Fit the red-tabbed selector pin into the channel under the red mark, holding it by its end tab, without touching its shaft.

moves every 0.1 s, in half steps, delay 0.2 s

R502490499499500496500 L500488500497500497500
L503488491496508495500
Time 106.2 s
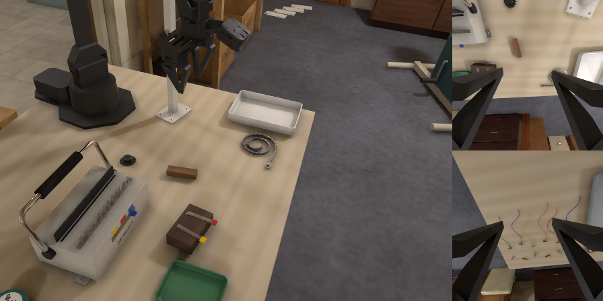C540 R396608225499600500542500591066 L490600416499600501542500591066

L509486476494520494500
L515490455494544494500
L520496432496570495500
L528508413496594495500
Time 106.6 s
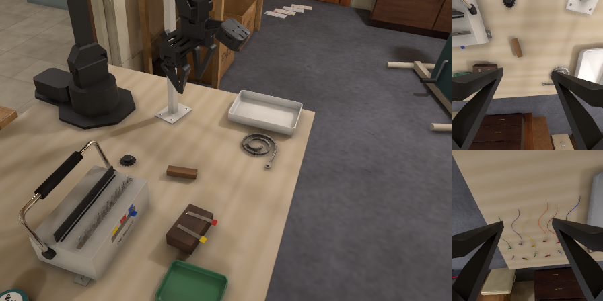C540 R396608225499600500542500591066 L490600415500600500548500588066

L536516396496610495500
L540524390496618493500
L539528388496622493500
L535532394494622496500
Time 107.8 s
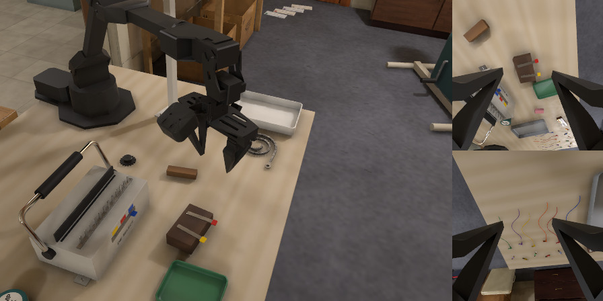C540 R396608225499600501542500591066 L503618375496600496568500426066

L512554452492620502500
L509554463492610502500
L506552475494596500500
L505542484495574497500
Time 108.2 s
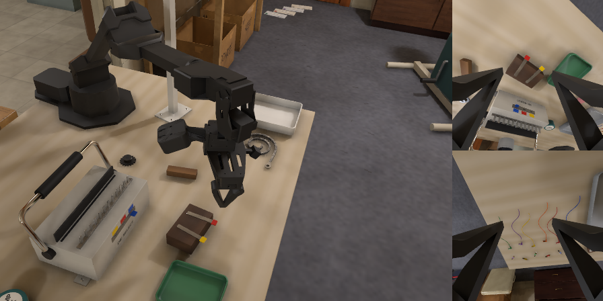C540 R396608225499600501542500591066 L506628367490600498506499400066

L503526489496554495500
L503510491496532495500
hold
hold
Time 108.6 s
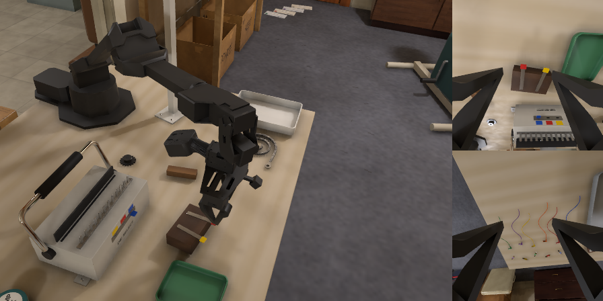C540 R396608225499600501542500591066 L507636365490600501465497406066

L499494496
hold
L499492496497502499460
L499494498500502500460
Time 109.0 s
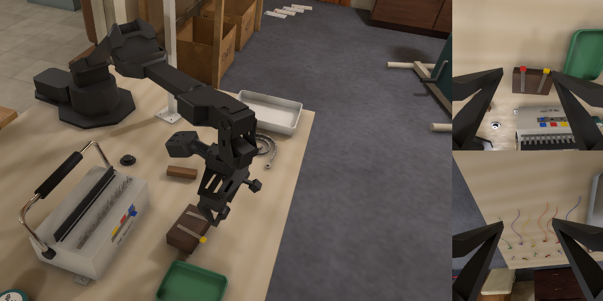C540 R396608225499600501542500591066 L507637364490600501462497408066

L499500504502502506462
L497514509506500511500
L496528514507500515500
L496540514507498515500
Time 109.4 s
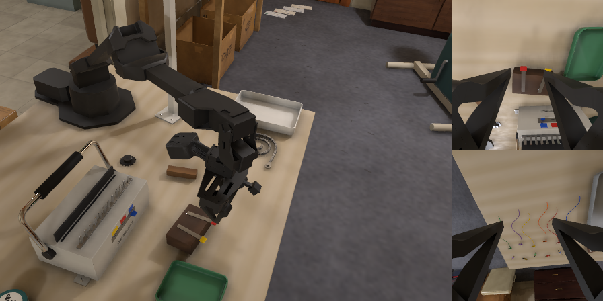C540 R396608225499600501542500591066 L507638365488599503461498408039

L497542509506500511500
L501518502501500504500
L505482496494500496500
L506462494491500492500
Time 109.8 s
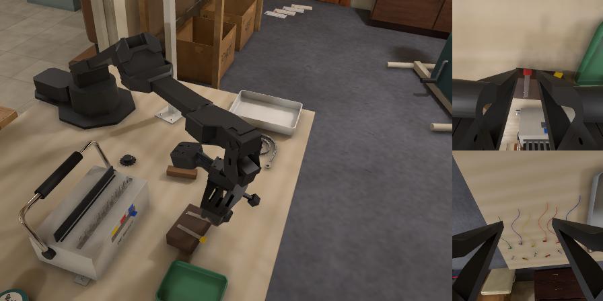C540 R396608225499600501542500591066 L505646367480598508462500408024

L506460494
hold
hold
L506446494491500492476
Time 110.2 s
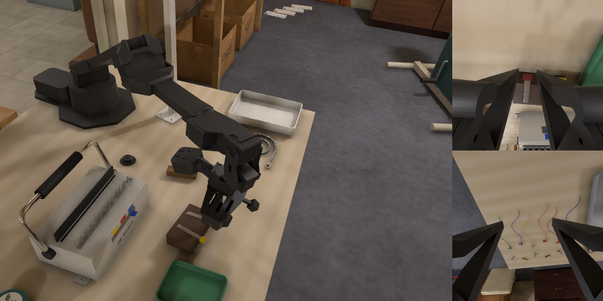C540 R396608225499600501542500591066 L505648367480598508462500408024

hold
hold
hold
hold
hold
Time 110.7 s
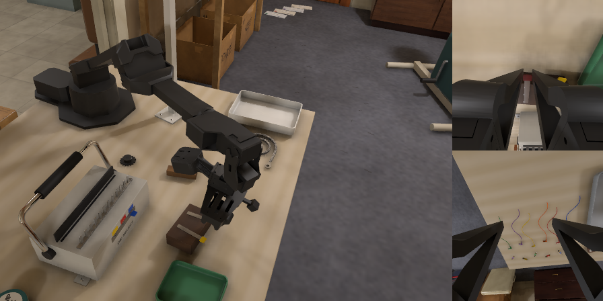C540 R396608225499600501542500591066 L505648367480598508462500408012

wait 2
L506428494489500491500
L504412492489498491500
L481404487
L455406479
L422420473491496492500
